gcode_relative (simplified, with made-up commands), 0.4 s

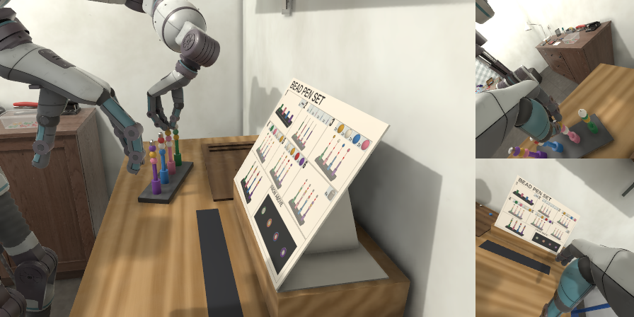R 488 -349 288, 0 0 -100, 100 0 0, 119, tips 21 -14 152, 30 130 154, 6 130 155. L 493 210 182, 0 -1 -100, 99 -10 0, 0, tips 21 -47 153, 34 -68 154, 9 -68 154. Base. Camera 720 -845 482, -1 93 -37, 100 1 -1

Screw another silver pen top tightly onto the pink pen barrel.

T2 G91 G1 X0.7 Y-0.8 Z-0.1 A-0.1 B0.3 C-20.8 S0.0
